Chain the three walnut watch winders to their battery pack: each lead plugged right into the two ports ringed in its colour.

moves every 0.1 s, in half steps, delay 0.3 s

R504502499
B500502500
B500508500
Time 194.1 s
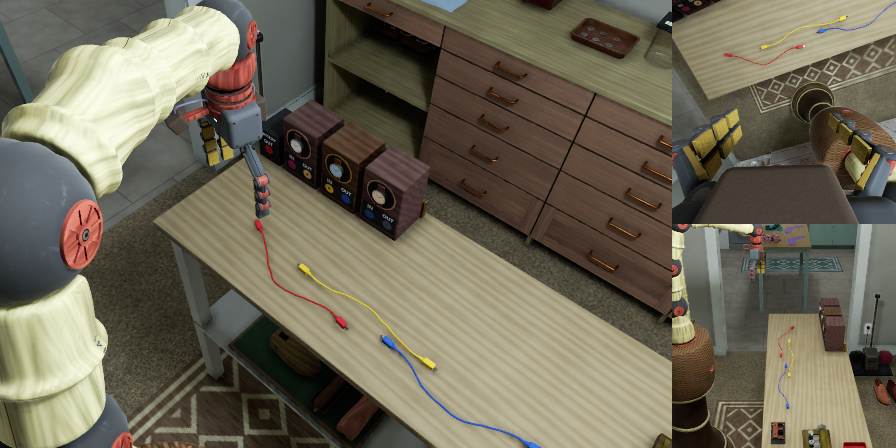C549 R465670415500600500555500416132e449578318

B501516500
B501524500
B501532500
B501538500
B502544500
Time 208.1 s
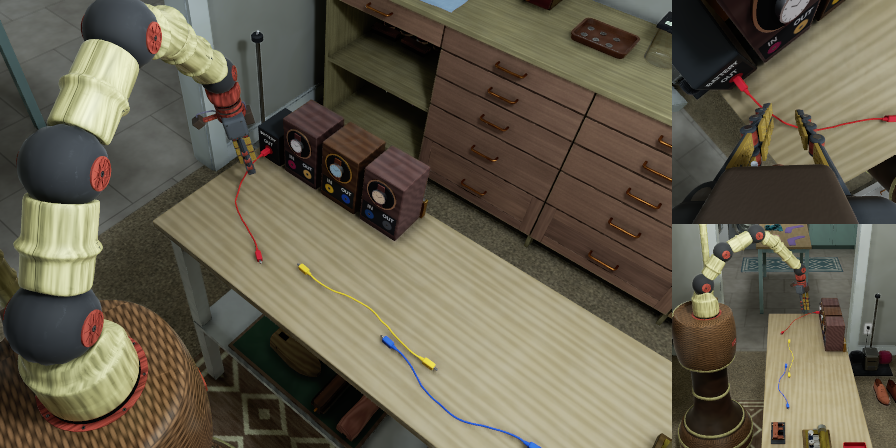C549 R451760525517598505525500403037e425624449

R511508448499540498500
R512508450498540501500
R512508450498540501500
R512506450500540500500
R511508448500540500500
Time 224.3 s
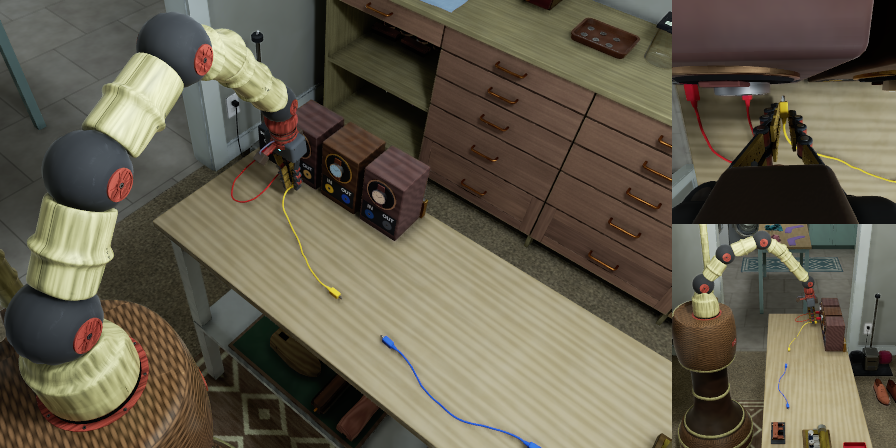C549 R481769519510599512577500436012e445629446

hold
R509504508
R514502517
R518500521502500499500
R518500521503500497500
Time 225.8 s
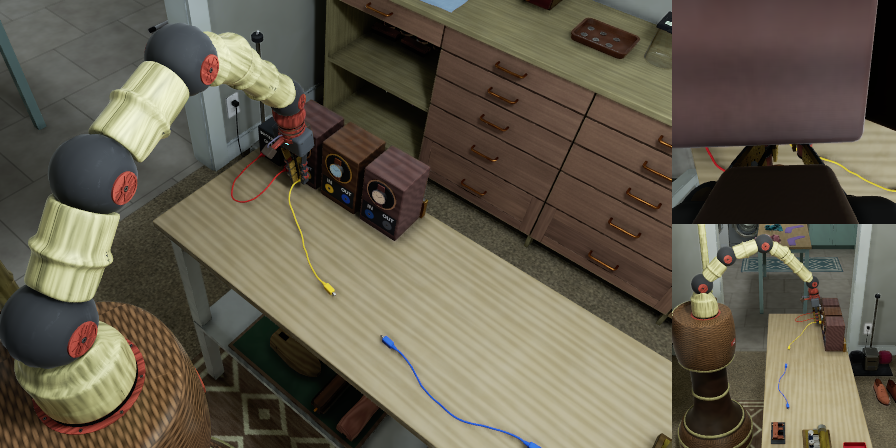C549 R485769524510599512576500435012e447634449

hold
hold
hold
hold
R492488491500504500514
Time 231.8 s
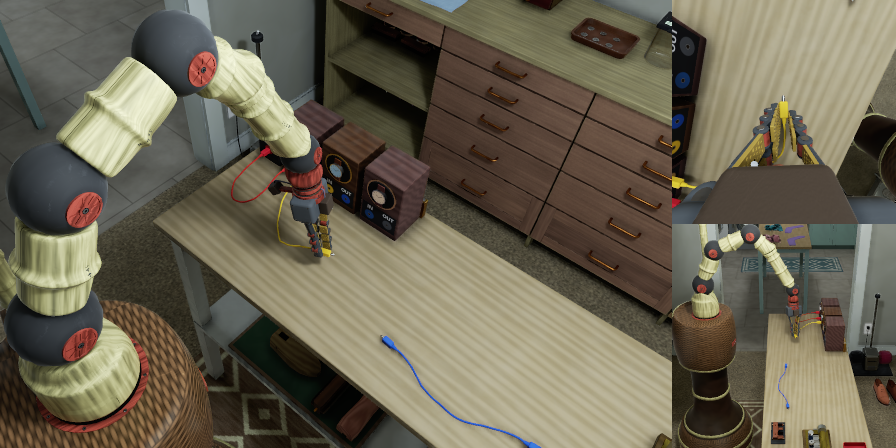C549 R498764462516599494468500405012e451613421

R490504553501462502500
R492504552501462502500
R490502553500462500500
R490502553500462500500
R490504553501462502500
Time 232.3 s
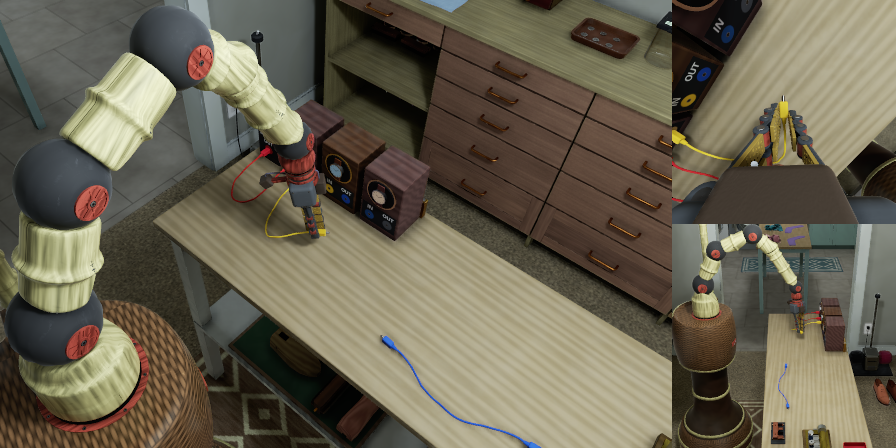C549 R495764476517598500502500400012e449615426

R492504552501462502500
R493506551501462502500
R496506551503460500500
R502510548501460502500
R508514546500462500500
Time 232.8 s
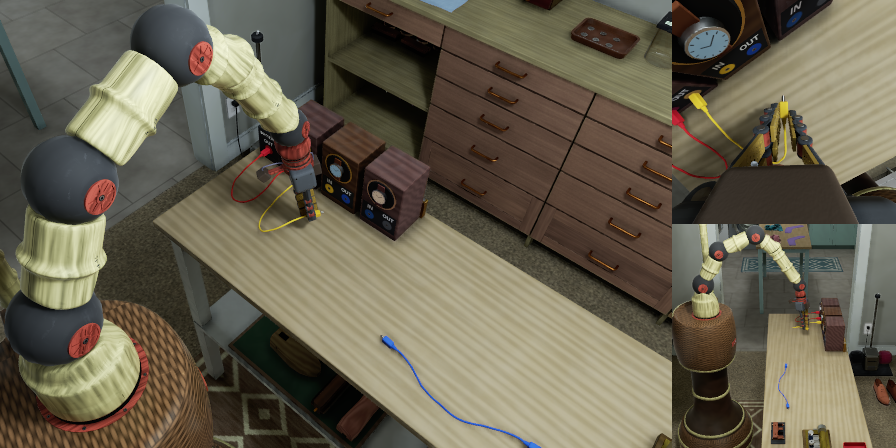C549 R491764489516599505535499406012e448617431

R518520542500464500500
R525524539503464500500
R530520532503472500500
R527514525500482500500
R517506517500492500500
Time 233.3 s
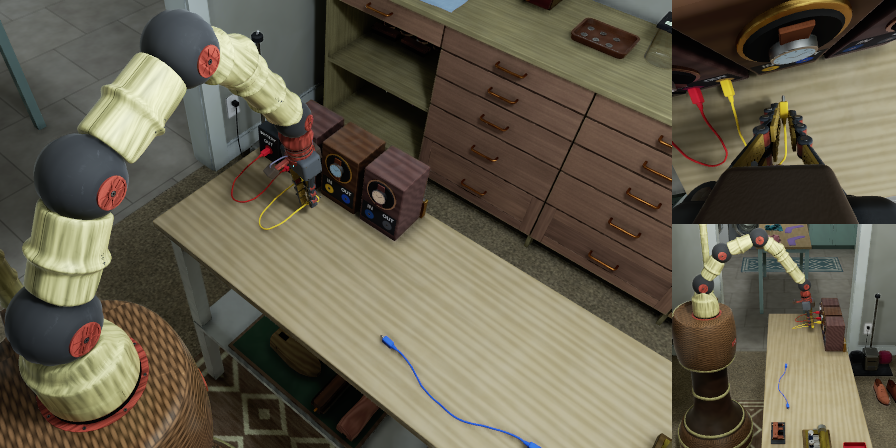C549 R492766502513599510565499424012e449623437

hold
hold
hold
hold
hold
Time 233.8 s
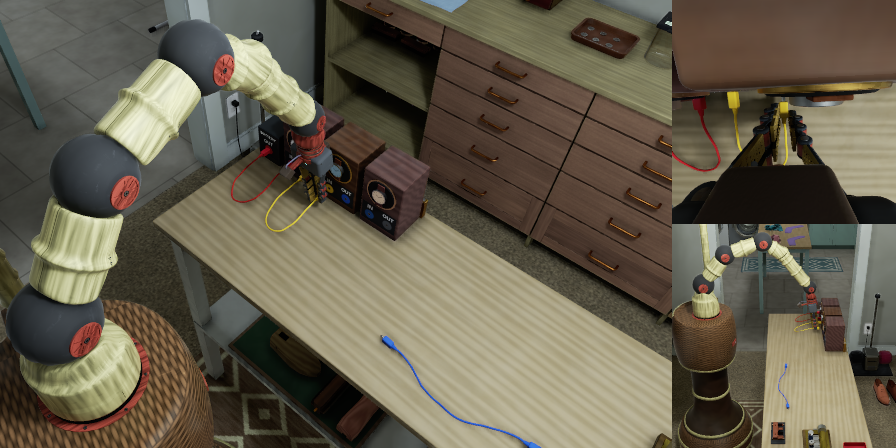C549 R496769507511599513575500434012e453627439

hold
R504504499
hold
R503504500
hold
R503504500
R507502505500498500500
R510502512
R514500519502498499500
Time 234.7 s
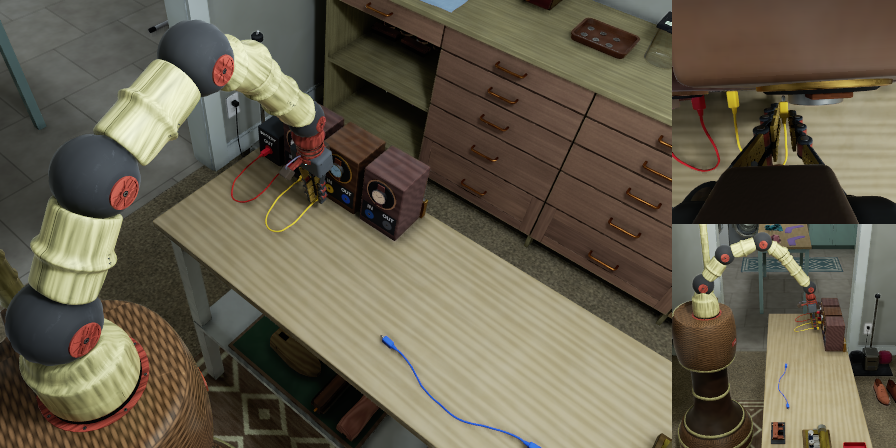C549 R496769507511599513575500434012e453628439

R515500521
R518498521504498499500
R521498524506500498500
R525496529507500496500
R530494535508500493500
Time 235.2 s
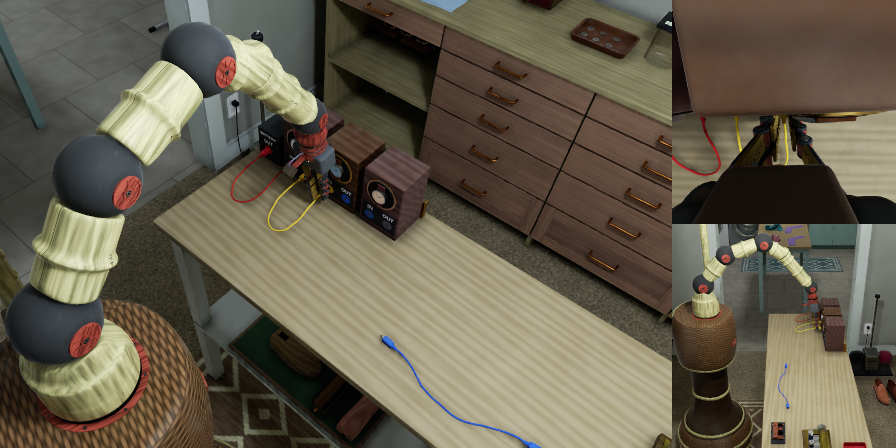C549 R498769510511599513576500435012e454629440

R533494538
R533494538510500494500
R523496527509500495510
R511500509504500499500
R505502503502500499500
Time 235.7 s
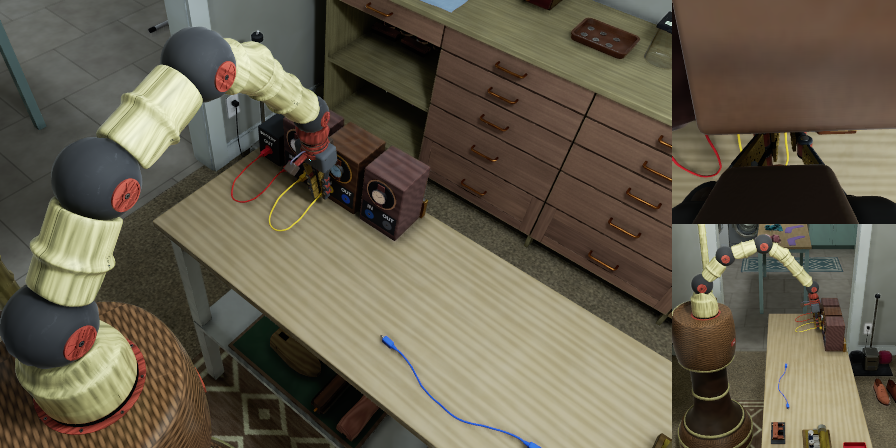C549 R499769511511599513576500435012e455632442

R504504502
R504504502
hold
hold
hold
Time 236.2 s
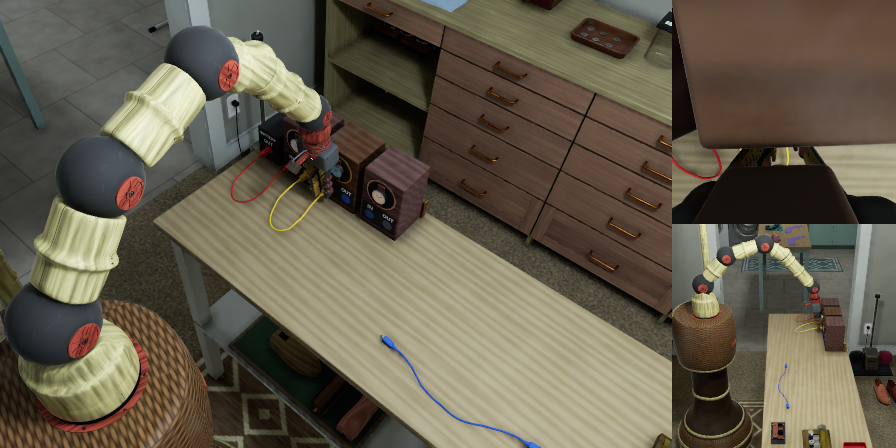C549 R500769512511599513576500436021e455631441

hold
R494486490501498502514
R483470475501494502500
R472456453500482500500
R472458434498472501500
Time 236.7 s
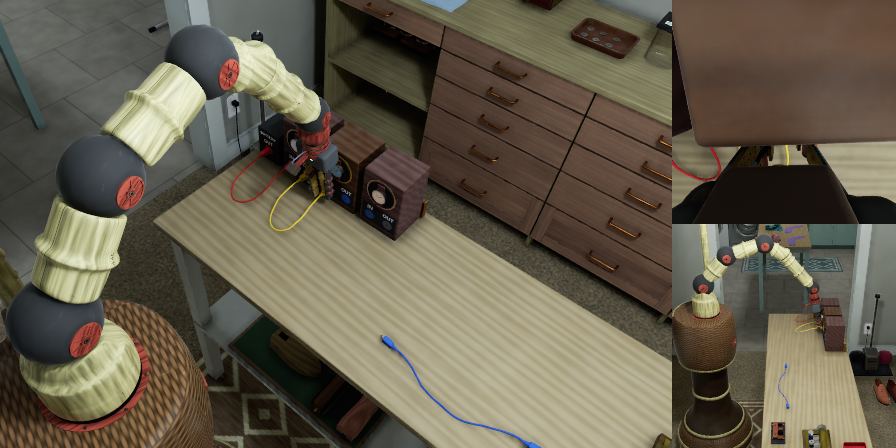C549 R500769512512598513576500435022e454629441

R495474420498464501500
R524492411498462501500
R544508404498460501500
R551510403498460501500
R553512402498460501500
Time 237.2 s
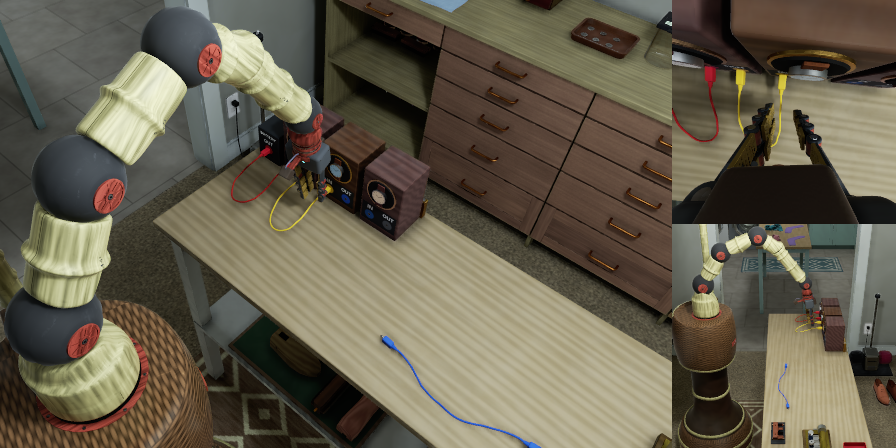C549 R494760499509598516587500450034e451618431

R553512402498462501500
R553510402500462500500
R551512403500460500500
R551510403499460498500
R554512403497460500500
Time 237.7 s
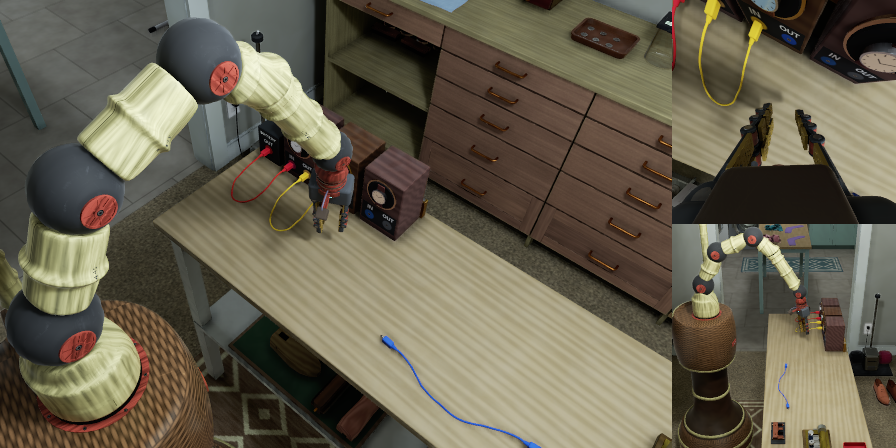C549 R506761474503598518599500483037e460615418

R554510403497460500500
R553512402497462500500
R551512403499462498500
R554512403499460498500
R554512403499460498500
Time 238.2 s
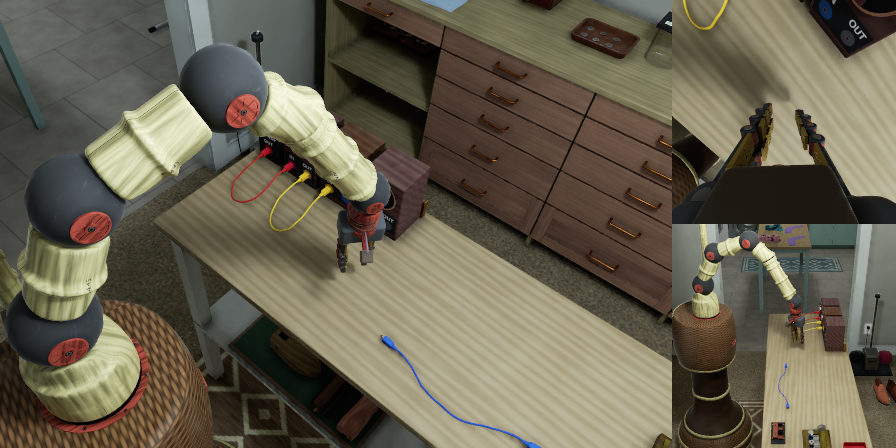C549 R519763449496598518598500518036e470616404

R551512403498462501500
R551512406498462501500
R549512410499462498500
R542508429499470498500
R528506450499480498500
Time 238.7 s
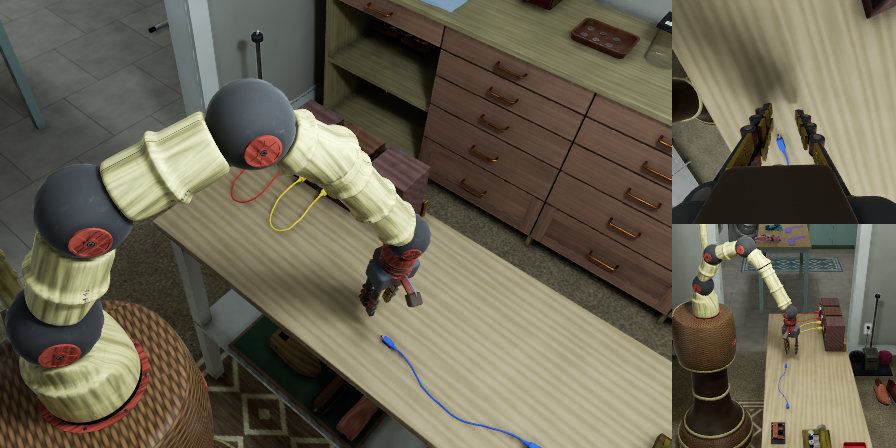C549 R532765423491598516586500550036e479619391

R516504476497490500500
hold
hold
hold
hold
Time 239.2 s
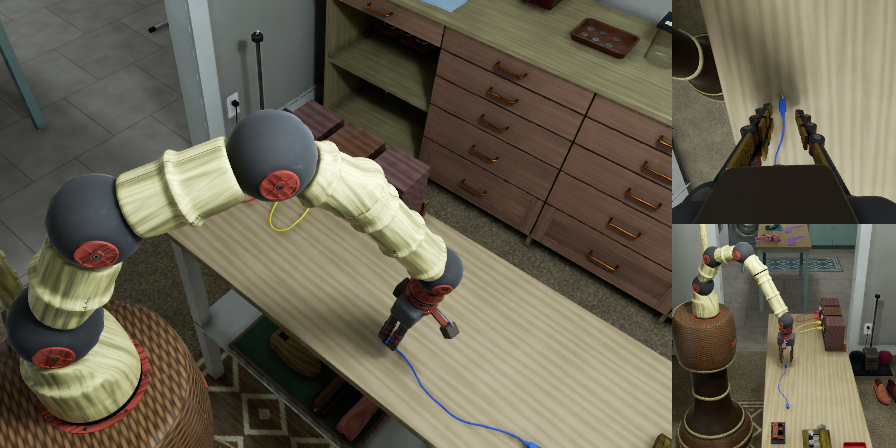C549 R540767407488598513573500569037e485622383

hold
R501504504
hold
hold
R501502502
hold
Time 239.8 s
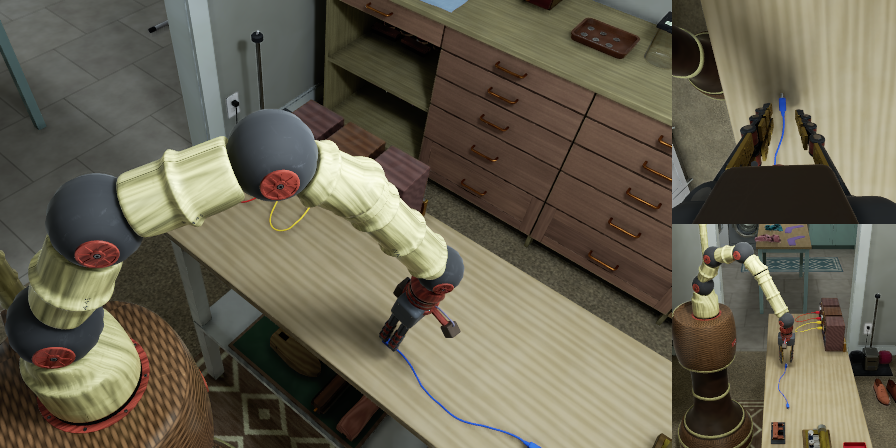C549 R540767407488598512573500569037e485622384

hold
R500516500500500500494
R498530501
R497544500
R498546501
R500542500
R500534500500498500465
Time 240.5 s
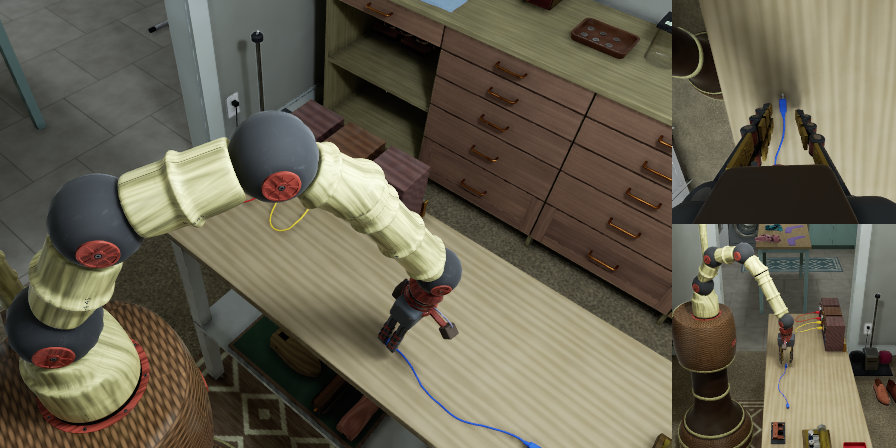C549 R540769407488598512573500569037e486624384

R500522500
R501512502
hold
hold
R501486507500504500500
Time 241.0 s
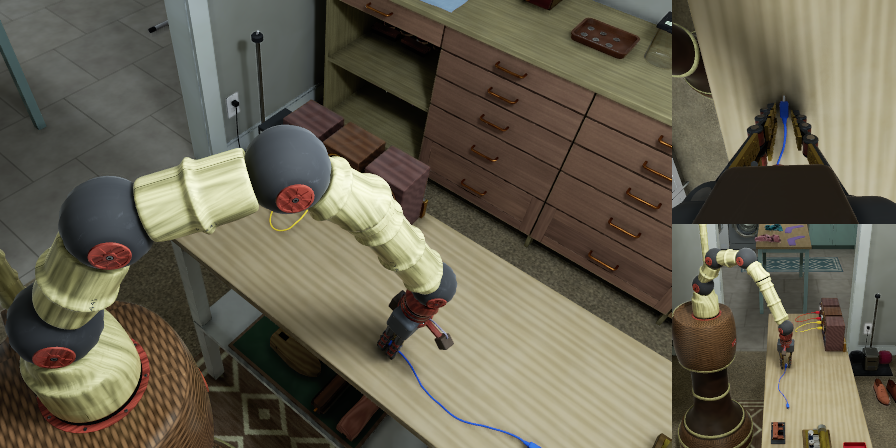C549 R539778407487598512572501569021e489629385

R497464515500510500500
R488442532499522498500
R477438546500532500500
R471450564500538500500
R466470577501538502500
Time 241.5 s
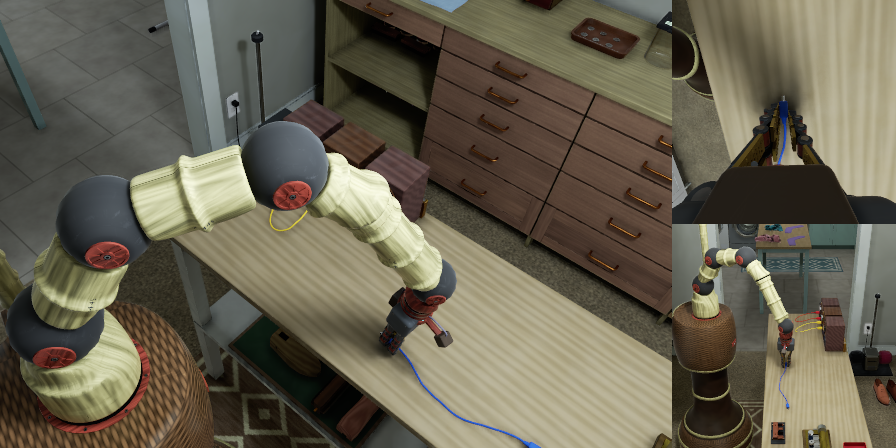C549 R539774408488598513574500567013e487627385

R461490586500538503500
R460500592501538502500
R459504593500540500500
R459504591500540500500
R459504591500538500500
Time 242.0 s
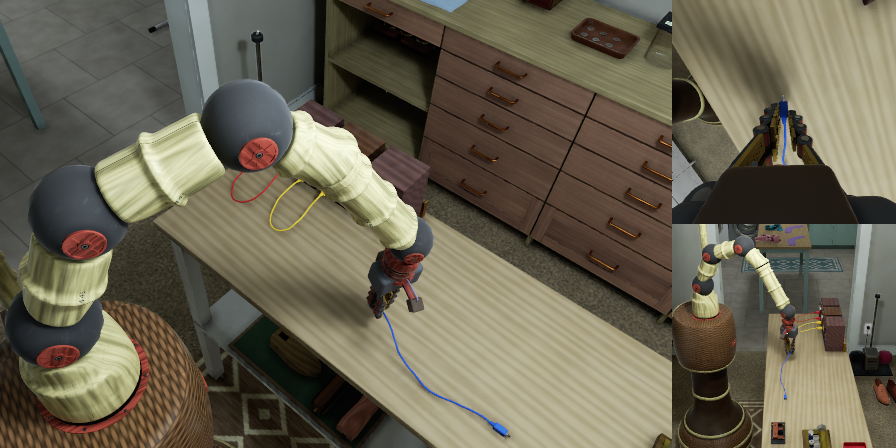C549 R531763424493599515591500541012e477617392

R460504592503538500500
R459504593501540502500
R459504591501540502500
R459504591501538502500
R459504591503538500500
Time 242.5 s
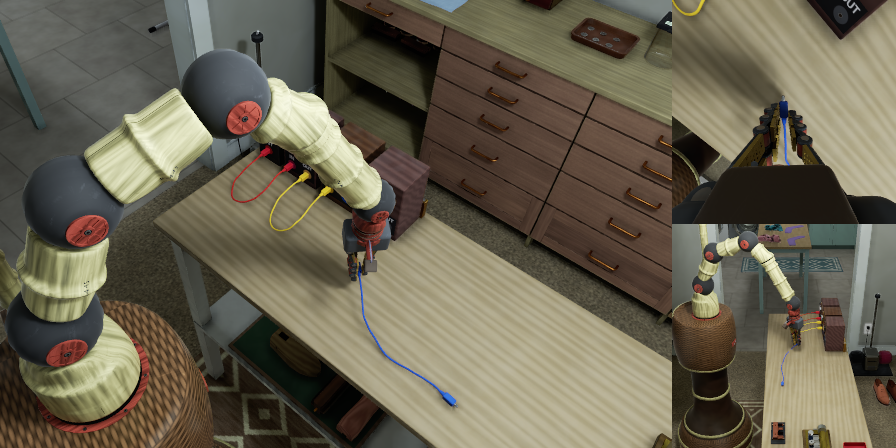C549 R520764448499599516600500507012e469615404

R460504592502540499500
R460504592500540500500
R462506591501538502500
R471508589501538502500
R492516583501538502500
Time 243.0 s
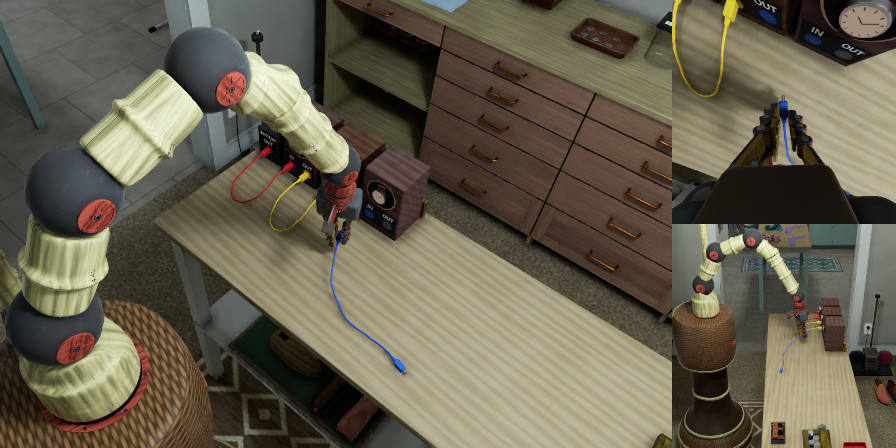C549 R508764471505599516596499472012e461616417

R513526573501538502500
R527528556503528500500
R531520539502516499500
R521510521502508499500
R509504508
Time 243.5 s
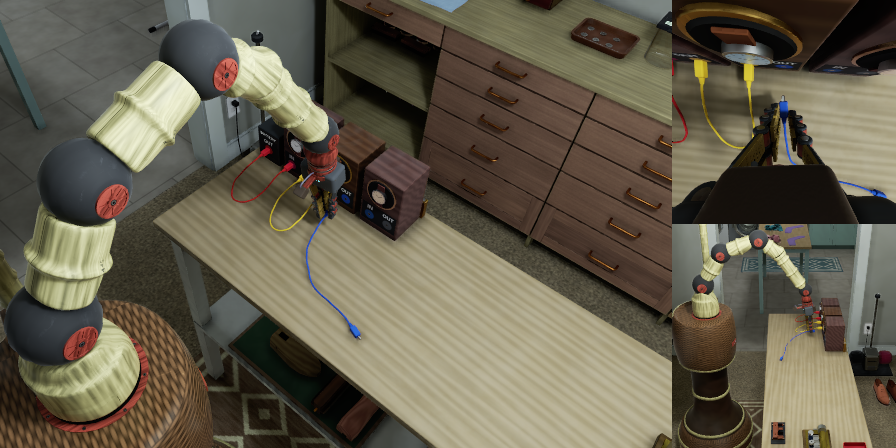C549 R503767493509599513581500441012e457623431

hold
hold
hold
hold
R504504499
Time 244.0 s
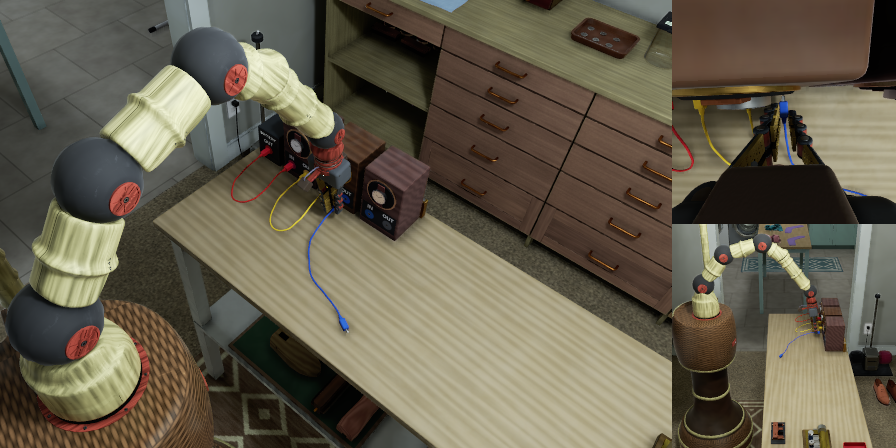C549 R507769498511599513576500435012e458627434

R506504498
hold
hold
hold
R508500509
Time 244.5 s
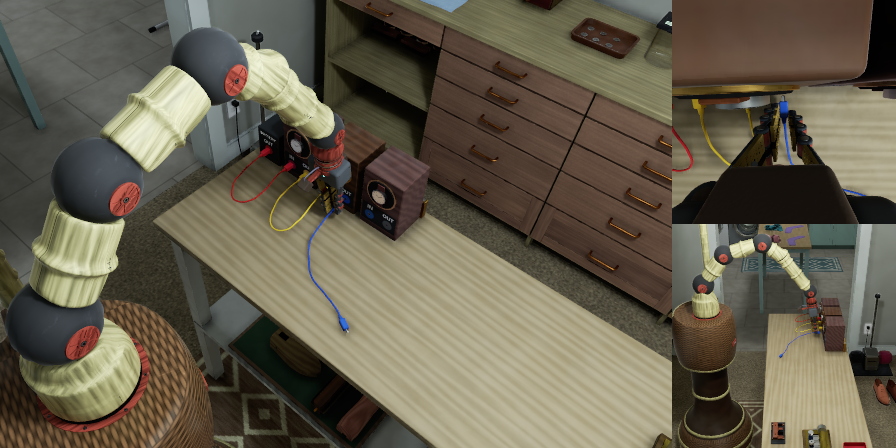C549 R507769498511599513576500435012e459627434

R513500518
R517500523502500499500
R518500521
R520498520506500498500
R525496526507500496500
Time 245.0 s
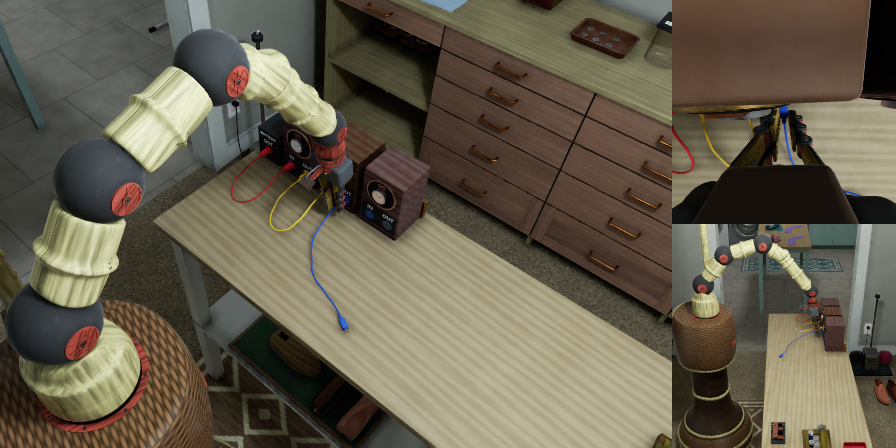C549 R508769500511599513576500435012e459628435

R530494532508500493500
R533494538508500493500
R534492539509500492500
R533494535510500494510
R518498518507498496500
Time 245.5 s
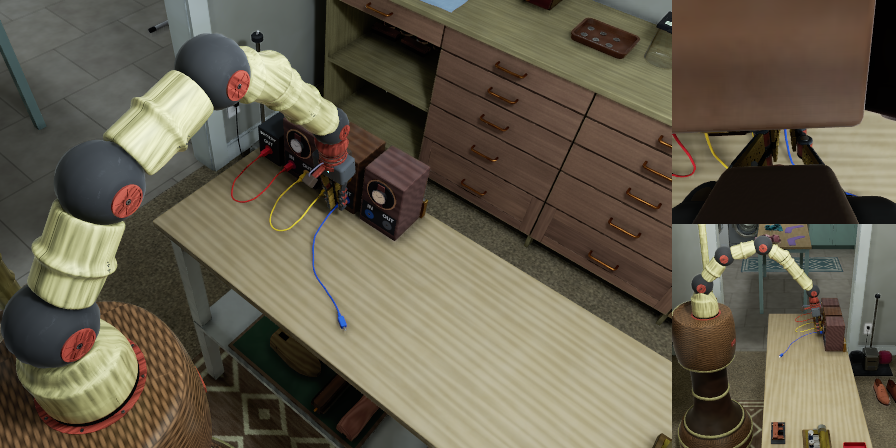C549 R509769502511599512576500435012e460631436

R508502506503498497500
R505502503502500499500
hold
hold
R500504503
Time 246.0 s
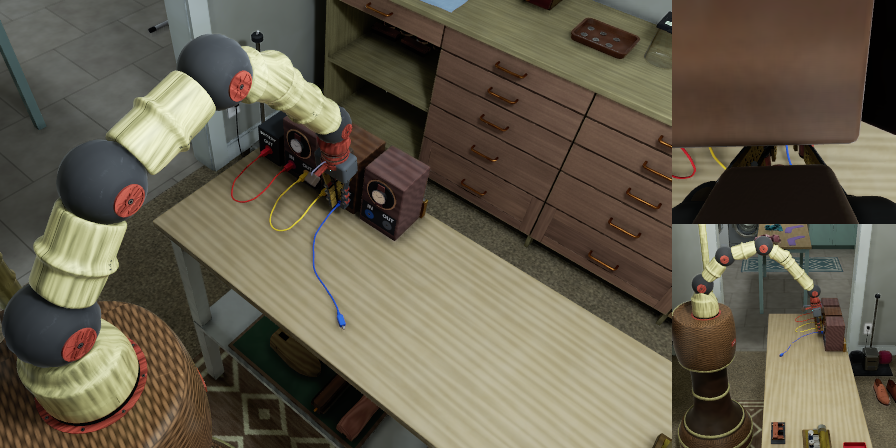C549 R511769503511599513577500436018e461631436

hold
hold
R491488492499504498515
R482472479499512498500
R474462467500524497500
R473468460500532500500
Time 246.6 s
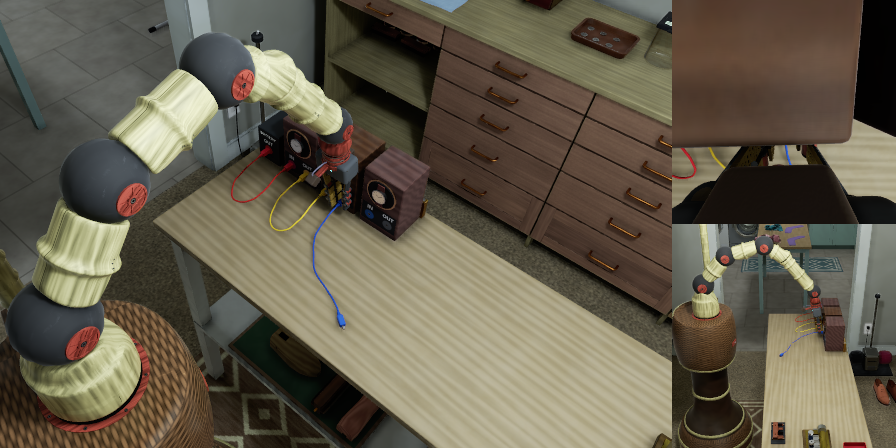C549 R511769503510599514576501435022e461630436

R479478460500538500500
R490486461500540500500
R498496457498542501500
R501500452498542501500
R505504451498540501500
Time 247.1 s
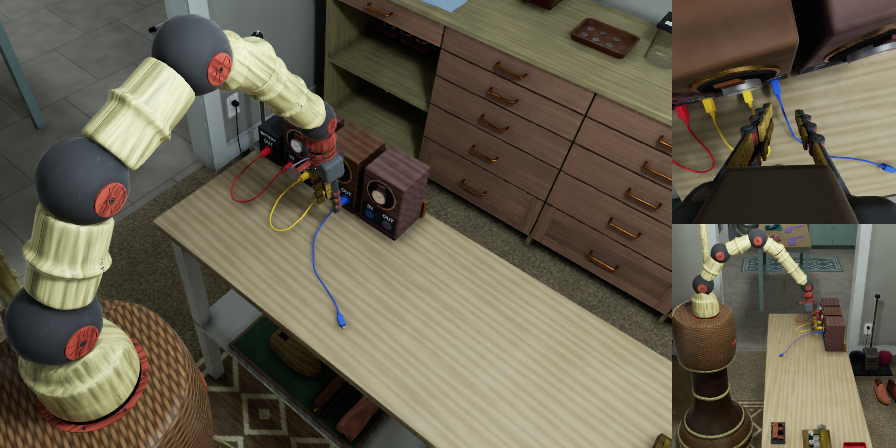C549 R504760494515598511557501418037e454620430

R507506449498540501500
R509508450498540501500
R508510448500540500500
R509508450499540498500
R508508448497540500500
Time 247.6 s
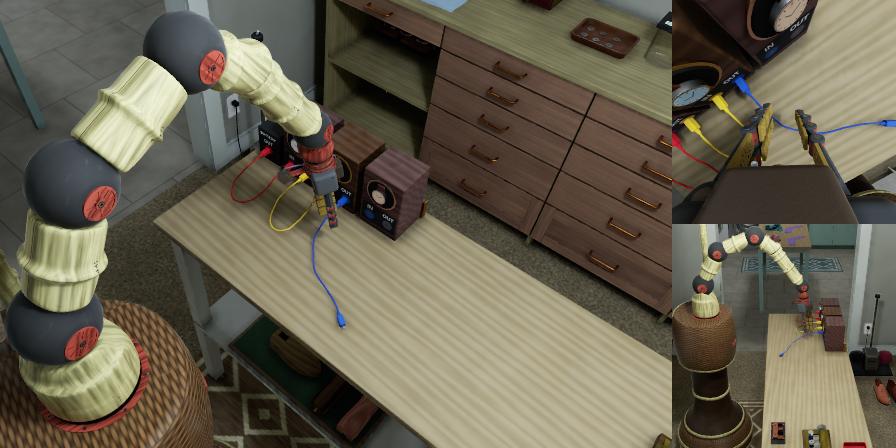C549 R504760481516599505524501403037e453616426

R509508450498542501500
R512508450500542500500
R511510448500540500500
R508510448500540500500
R509508450500540500500
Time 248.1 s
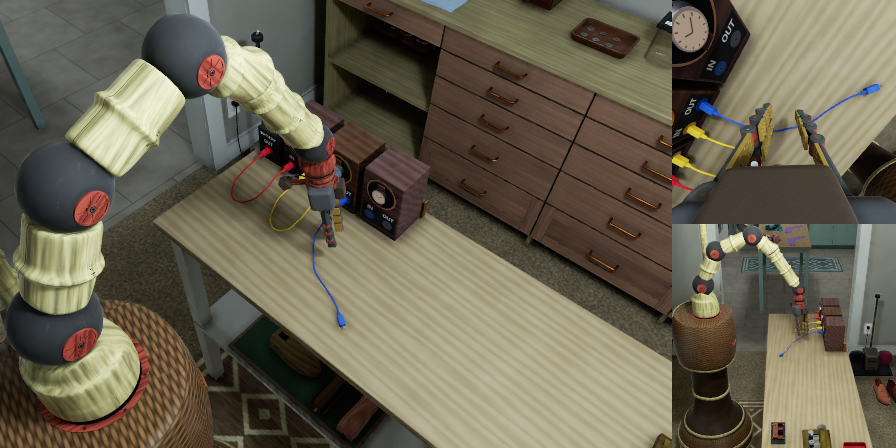C549 R506762468517599498488500401037e454615422

R509508450498540501500
R509510450498540501500
R511508448499540498500
R510508447499540498500
R508508448500540500500
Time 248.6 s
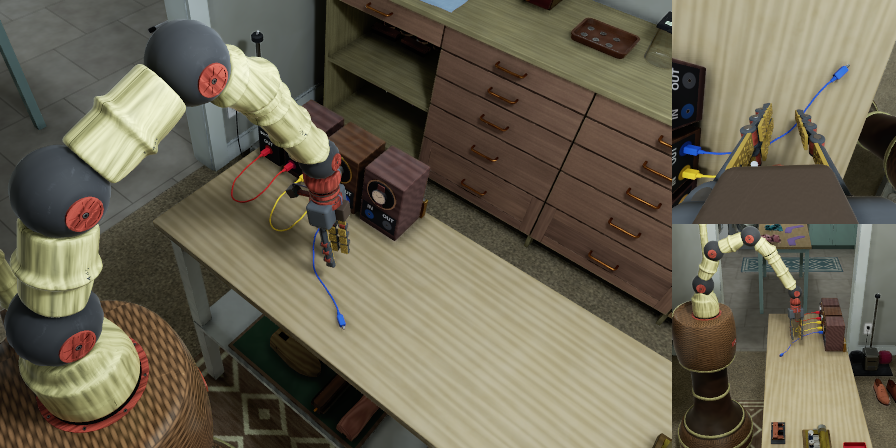C549 R507763455515599493454500411037e456614417

R508510448498540501500
R509510450498540501500
R511510451500540500500
R509508450500540500500
R509508450500540500500
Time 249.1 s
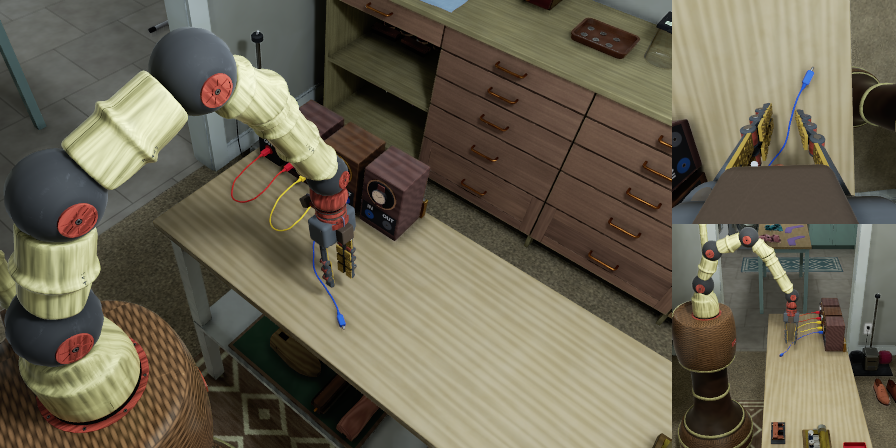C549 R509765442511599487425500434037e458614412

R509508452500538500500
R507508462498530501500
R505506472497522500500
Re502478493
R503504497500504500500
